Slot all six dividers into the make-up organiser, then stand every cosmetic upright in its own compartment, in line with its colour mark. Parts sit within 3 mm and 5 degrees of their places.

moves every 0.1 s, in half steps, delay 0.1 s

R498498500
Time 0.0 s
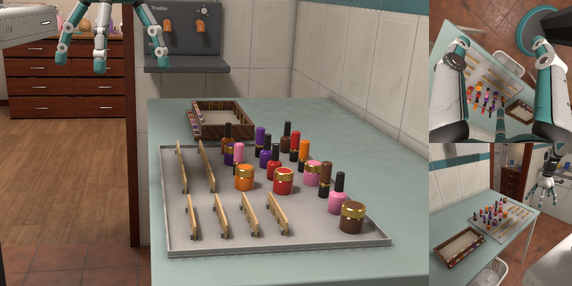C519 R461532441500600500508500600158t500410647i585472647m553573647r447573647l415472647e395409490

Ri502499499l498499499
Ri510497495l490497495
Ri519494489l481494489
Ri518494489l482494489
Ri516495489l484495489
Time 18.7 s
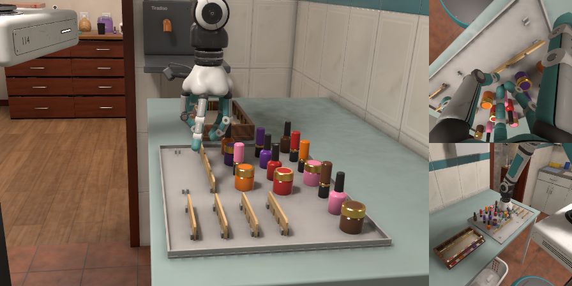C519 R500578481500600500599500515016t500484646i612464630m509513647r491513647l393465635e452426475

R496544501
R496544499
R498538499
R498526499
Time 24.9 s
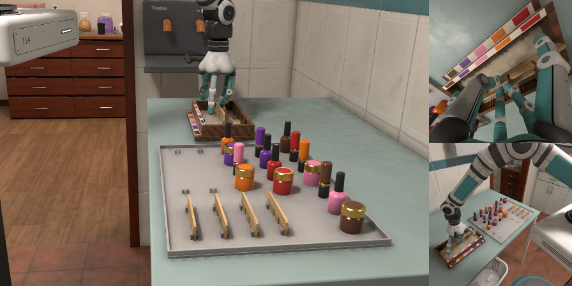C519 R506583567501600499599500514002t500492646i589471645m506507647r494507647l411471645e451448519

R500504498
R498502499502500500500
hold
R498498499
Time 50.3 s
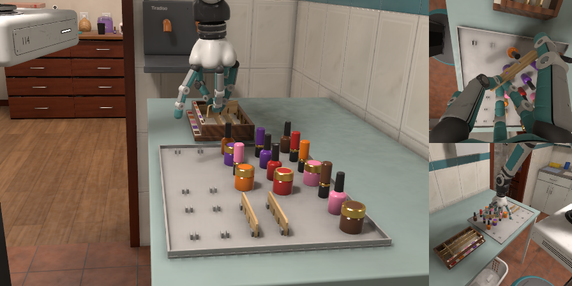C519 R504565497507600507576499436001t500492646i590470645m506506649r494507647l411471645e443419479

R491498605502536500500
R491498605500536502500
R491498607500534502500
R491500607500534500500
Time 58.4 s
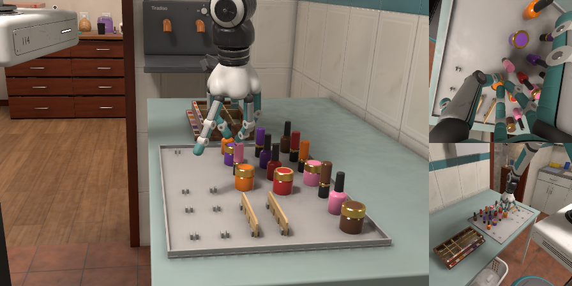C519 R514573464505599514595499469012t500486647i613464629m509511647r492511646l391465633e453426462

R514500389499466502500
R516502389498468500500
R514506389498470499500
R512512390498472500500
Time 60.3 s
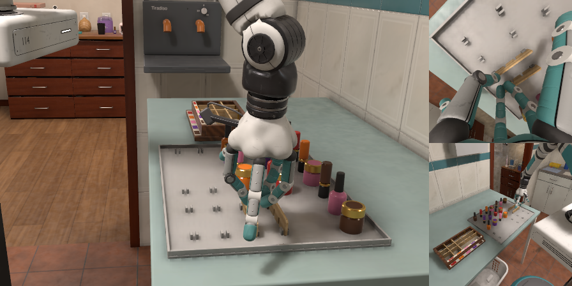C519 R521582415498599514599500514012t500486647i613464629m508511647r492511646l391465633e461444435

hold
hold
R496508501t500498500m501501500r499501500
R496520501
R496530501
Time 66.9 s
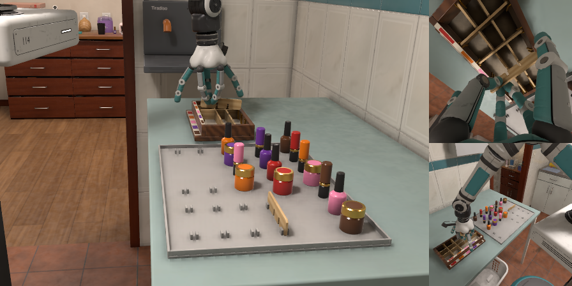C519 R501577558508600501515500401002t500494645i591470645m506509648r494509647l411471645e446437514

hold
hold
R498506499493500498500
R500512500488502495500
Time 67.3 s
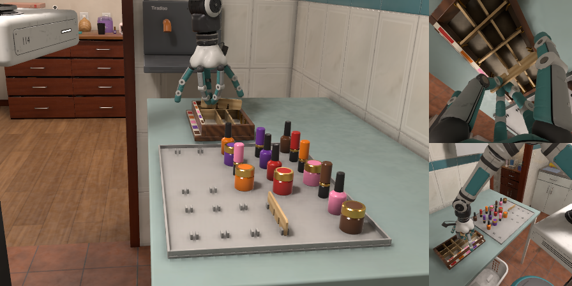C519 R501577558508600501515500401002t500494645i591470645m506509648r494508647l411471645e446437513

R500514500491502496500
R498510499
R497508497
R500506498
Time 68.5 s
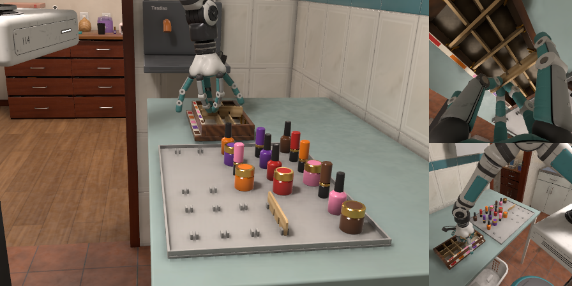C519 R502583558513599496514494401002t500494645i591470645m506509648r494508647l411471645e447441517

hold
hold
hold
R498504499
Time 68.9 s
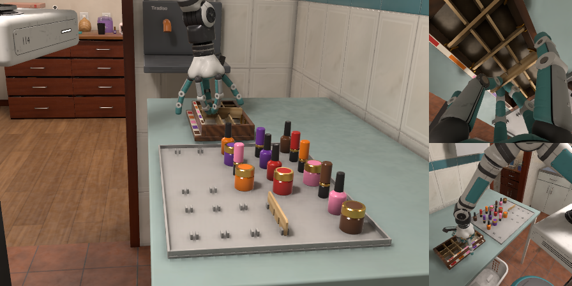C519 R501584558515599496513494401002t500494645i591470645m507509648r494508647l411471645e447441518

R496510499
R496512499t501510494r509489491
R498512499
R498512499
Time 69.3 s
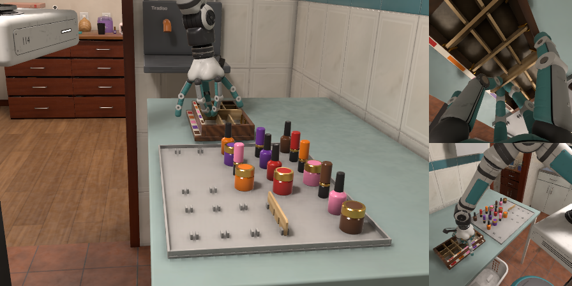C519 R501586558515599496513494401002t500494645i591470645m507509648r494508647l411471645e447442518

R498510499
R498508499500500498500
R497506497
R497504497
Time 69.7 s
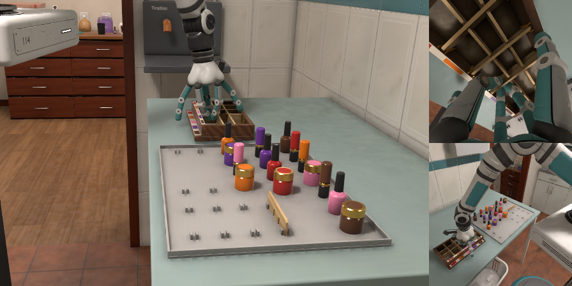C519 R501589558515599496513494401002t500494645i591470645m507509648r494508647l411471645e448444519

R497502497500500500500
hold
hold
R500500498t501505497m497497498r505494496
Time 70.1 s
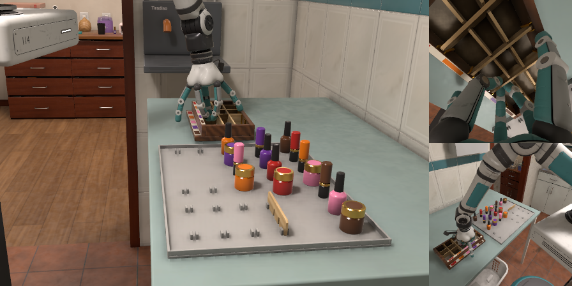C519 R501589558516599496513494401002t500494645i592470644m507509648r494508647l411471645e448444519

Rt500499500i500500501m500499500r500499500
R500498498i501500500m500501500r500501500
R500496498m501501500
R500486498t500500499i493502503r500501499
R497472497t500499499i499500500m500501499r499501499
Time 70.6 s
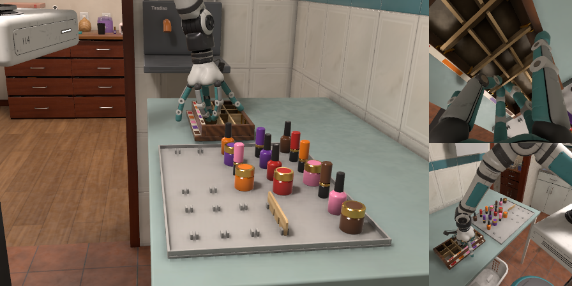C519 R501589558516599496513494401006t500492645i591470645m508510648r493510648l411471645e448444519

R500450490500498500500t500497499i503499498m501502499r498502499
R503432477500496500500t500497500i506498496
R509434446500488500500i507498496l497499499
R517448418500480500500t500498502i516495490l488496493
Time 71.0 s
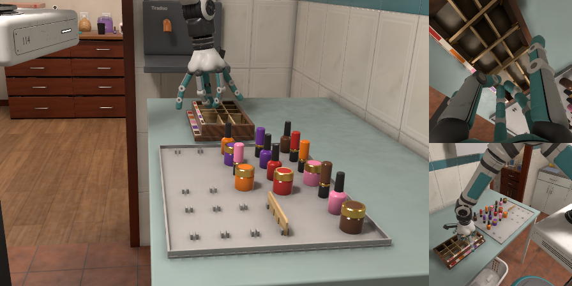C519 R502578555516599497516494401011t500489645i587472648m509511647r492512646l411471645e445437515

R521470402500476502500i521493486l487496492
R522486396500472502500t500498501i519494486l487496492
R521496394500470500500i512496491m499500499r500499500l489497493
R521498394500468500500i507498494l491497494
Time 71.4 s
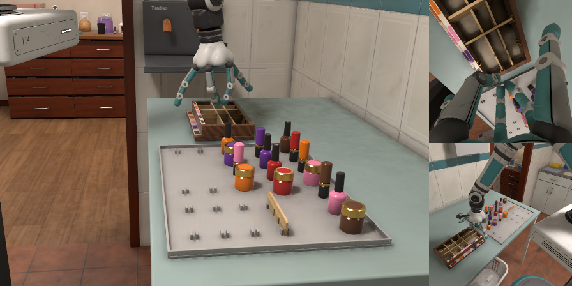C519 R507572534516599501535495406013t500487646i603466638m509512647r492512646l397466637e446429502

R521498394500466500500i504499497l493498494
R523498391500464500500i504499497
R521498394500462502500l497499497
R520498396500462502500i504499497
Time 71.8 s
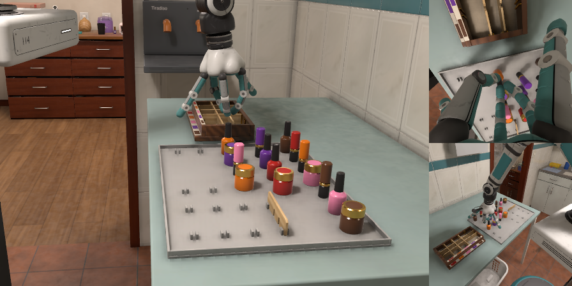C519 R512572511514599505558496418012t500486646i607465635m508512646r492511646l391464632e449426489

R520498398500462500500i504499497
R520498398500462500500i504499496l496499496
R521498400500462500500i503499497l497499497
R521498400500462500500i504499496
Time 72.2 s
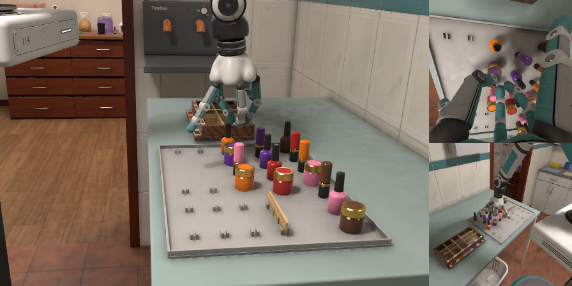C519 R517572489511599510578497438012t500486646i610465632m508512646r492511646l389464631e452426477

R522498398500462500500i504498496
R520498398499462502500
R522498398499464502500
R522500396498464500500
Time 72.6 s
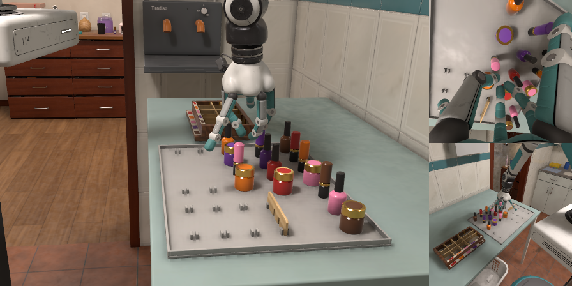C519 R522572467507599513593498462012t500486646i612464630m508512646r492511646l389464631e456428464

R521500394500464500500i501500499
R521500394500464500500
R523502393498466500500
R522506396498468500500
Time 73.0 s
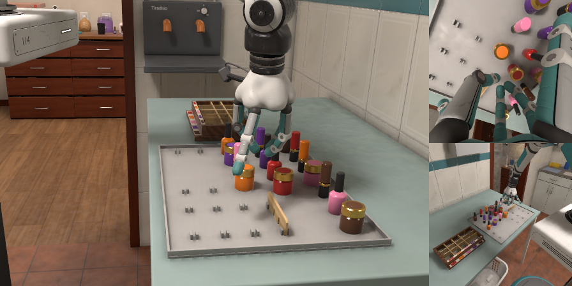C519 R527573444503599515599499489012t500486646i611464631m508512646r492511646l389464631e459433452

R522512398498472500500i502499498
R521520402498476500500
R517528418498480500500
R511534437500486500500i501500499
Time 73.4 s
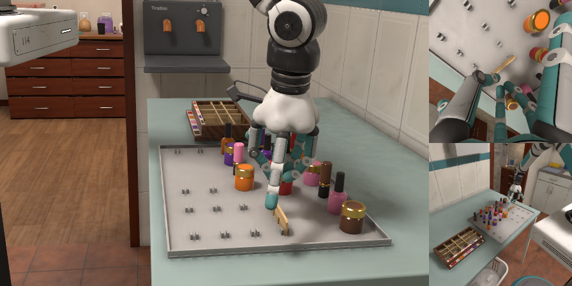C519 R532576422499599514600500509012t500486646i612463630m508512646r492511646l389464631e463443441

R506530466500492500500
R501522485
R500510498
R498502500
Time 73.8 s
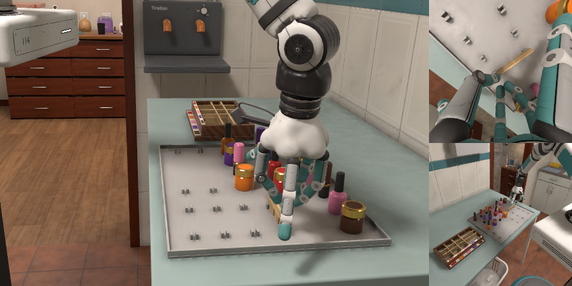C519 R534582415498599514599500514012t500486646i611464631m508512646r492511646l389464631e466451436

Ri502499498
hold
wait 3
R499498502
hold
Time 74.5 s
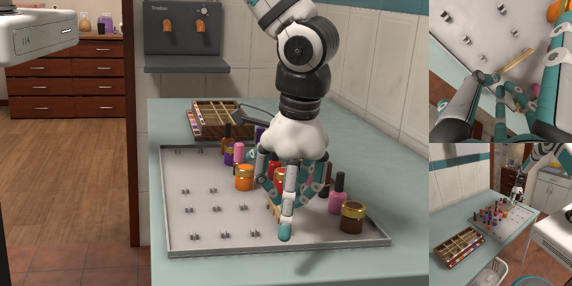C519 R534583415498599514599500514012t500486646i613463629m508512646r492511646l389464631e466451436

hold
hold
R496508501t500498500m501501500r499501500
R496518501498498500500
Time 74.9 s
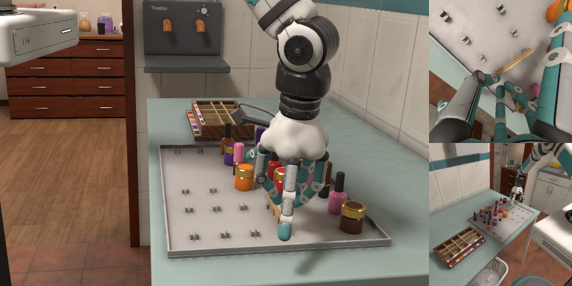C519 R534583416498599514599500514012t500486646i613463629m508512646r492511646l389464631e466451436

R496530501
R499534502
R499528502
R498516500
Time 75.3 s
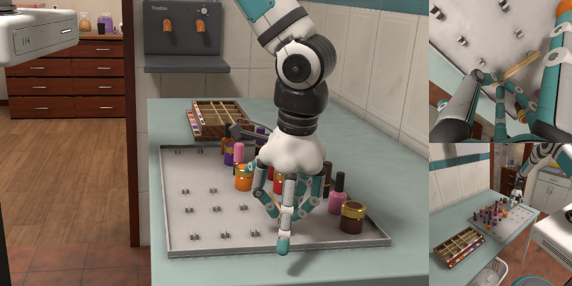C519 R533590416497599513599501515015t500484646i613463629m509513646r491512646l389464631e468455436

R498506499
hold
R498498500
hold
Rt500501500m499499500r501499500l499500498
Rt500504500m498496500r503497500
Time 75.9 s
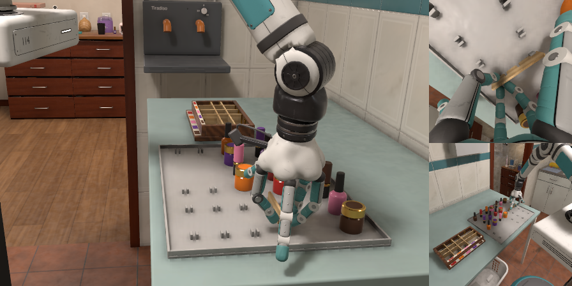C519 R533591416498599513599500515015t500484646i613463629m509513646r491512646l389464631e468457436

Rt500504500
Rt500504500m497496500r503496500l497499497
Rt500504500m497496500r503496500
Rt500504500m496496500r503496500
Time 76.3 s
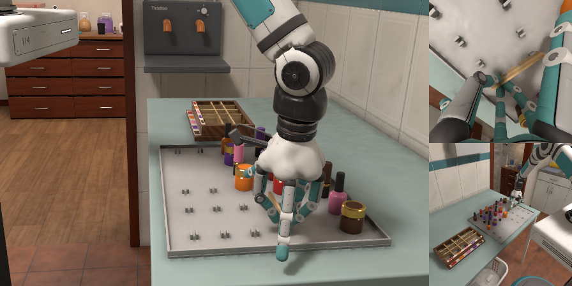C519 R533591416498599513599500515008t500488646i613463629m507509647r493509647l391465633e468457436

Rt500505500m495494501r505494501
Rt500502499r504495500
Rt500505496i498501502m495495494r505495494l499499499
Rt500509493i495502505m493492491r507492491l502500502
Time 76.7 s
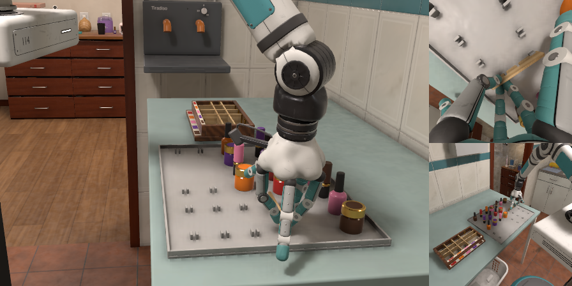C519 R533591416498599513599500515004t500491648i613463629m506508651r493507650l390465632e468456436

Rt500511493i493503506m493492491r508492491l505502504
Rt500511494i493502506m492491492r508491492l507502505
R498496500t500510495i494502505m492490493r508490493l506502505
R498486500t500509495i494502505l506502504
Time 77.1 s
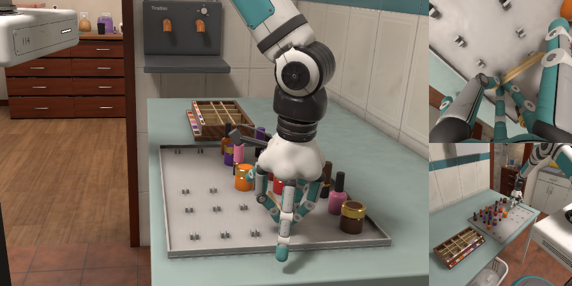C519 R533591416498599513599500515002t500492645i607466635m506507647r494507647l395466636e468457436

R498474500l506502504
R497450505
R497430513500496500500i498501501l505502503
R494420536500490500500
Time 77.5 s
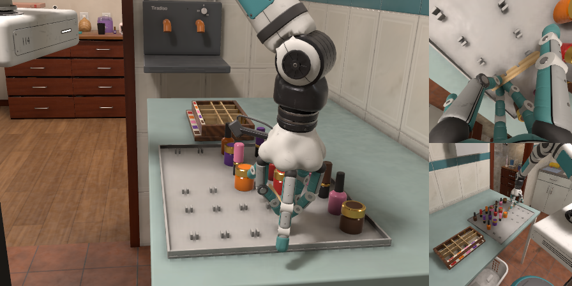C519 R533586416498599513599500515002t500492646i601467639m506507648r494507648l402468641e467452437

R492422560500486500500l504502502
R491436580500480500500i496501502l503501502
R490454593500474500500i495501503l503501502
R487470600500468500500i494501503l503501501
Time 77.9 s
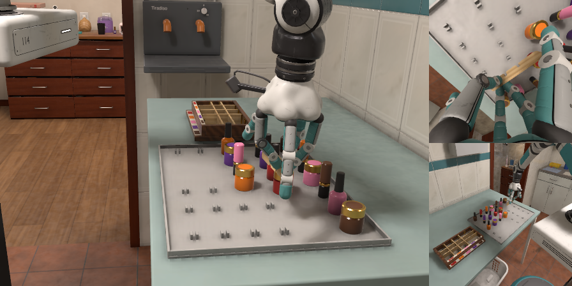C519 R532570428497599512597500525002t500492646i599468640m506507648r494507648l406470643e462440445

R488480602500466500500i495501502l501500500
R488488602498464500500
R488494602498464500500i496502502r509490493l502500501
R489496597500464500500
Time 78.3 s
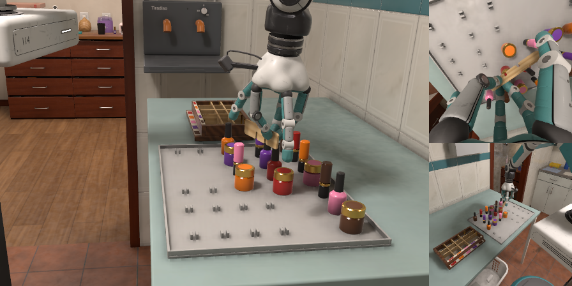C519 R530565450494599510587500549002t500492646i592470644m506507648r494507648l409470644e460434456

R488498594502464500500
R487498592501464498500
R487498592500464498500
R489498589500464500500
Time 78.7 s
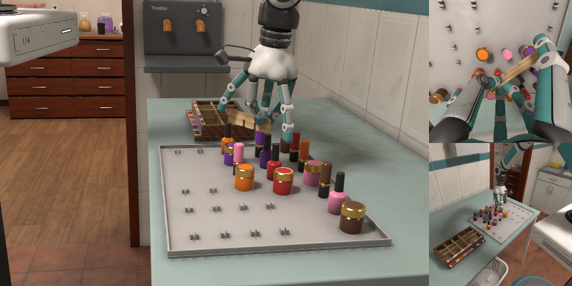C519 R528565472492599508571500571002t500492646i589471645m506507648r494507648l411471645e459432467

R491498589500464500500
R489498589500464498500
R487498592500464498500
R487498592501464498500
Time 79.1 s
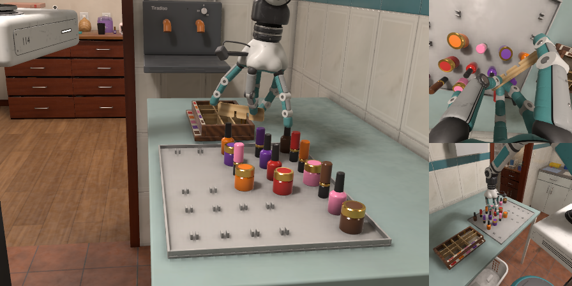C519 R526565492491600504548501587002t500492646i589471645m506507648r494507648l411471645e458432478

R488498594502464500500
R488500596502464500500
R489502597500464498500
R487504600500466498500t500510494m492491493
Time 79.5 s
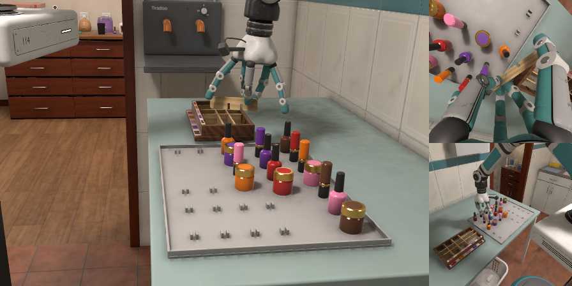C519 R523566516491600501519500598002t500492646i589471645m506507648r494507648l411471645e457435491

R486508602502468500500
R487516600502470500500
R488524596501472498500
R490532579501478498500
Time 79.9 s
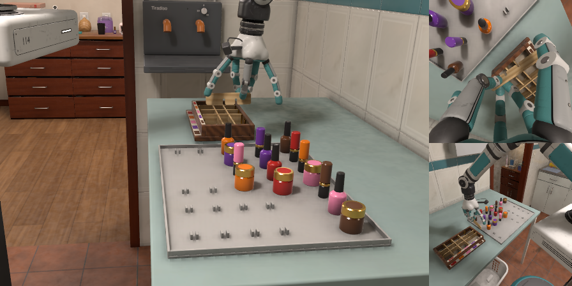C519 R521568535492600499498500600002t500492646i589471645m506507648r494507648l411471645e457439500

R491536556502484500500
R493532529
R497522511
R498510500
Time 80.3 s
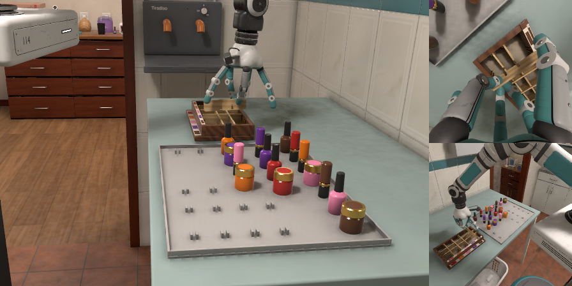C519 R520576549492600499485500599002t500492646i589471645m506507648r494507648l411471645e458447508

hold
hold
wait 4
R499496496
hold
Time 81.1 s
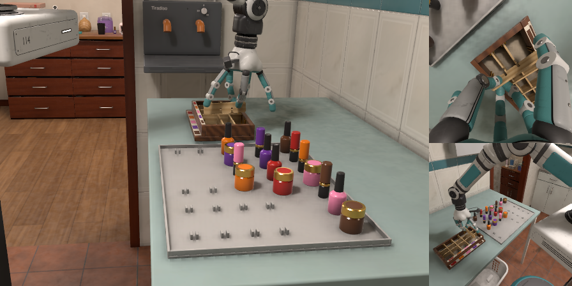C519 R520577549492600499485500599002t500492646i589471645m506507648r494507648l411471645e459448508

Rm491492494r510490492
hold
hold
R497504497500498500500m492490492
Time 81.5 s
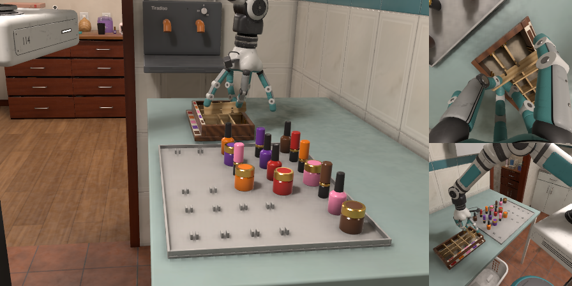C519 R520577549492600499485500599002t500492646i589471645m506508648r494507648l411471645e459448508

R497512497502498500500
R500512498
R500510498
R498508499
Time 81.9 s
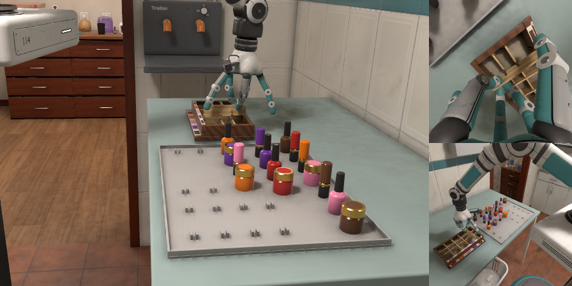C519 R520579549492600500485499599002t500492646i589471645m506507648r494507648l411471645e460449508

R495508497
R496506499
R496504499
R496502499
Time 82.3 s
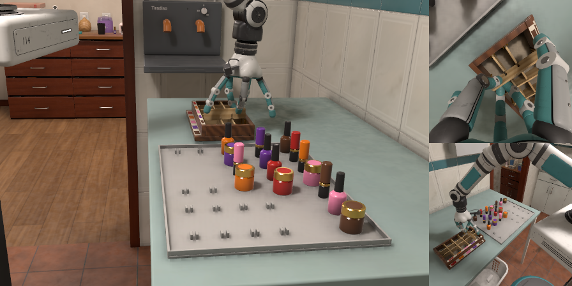C519 R520581549492600500485499599002t500492646i589471645m506507648r494507648l411471645e460450509

R495502497500500502500
R497504497499500504500
R499506496499500506500
R500506498m491491493r509490492
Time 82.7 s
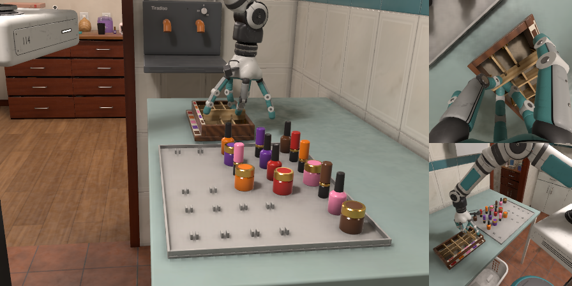C519 R520582549491600500485499599002t500492646i589471645m506507648r494507648l411471645e461451509

R498504499500500502500
R498500499
hold
hold
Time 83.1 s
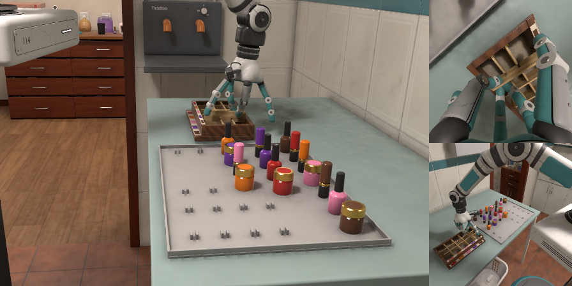C519 R520584549489599500485499599002t500493646i589471645m506508648r494507648l411471645e462453509

R498494499
R498488499
R498478499
R498472499t500509495m490491492
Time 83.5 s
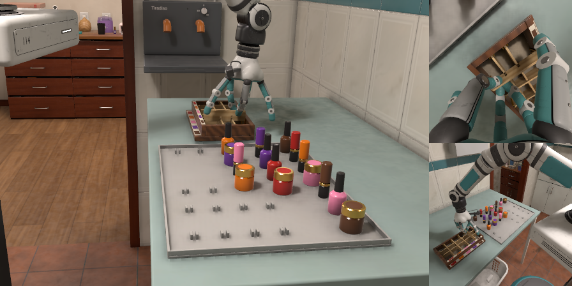C519 R520582549488599500485499599002t500492646i589471645m506508648r494507648l411471645e462453509

R500474498
R498482499m492490493r508490492
hold
hold
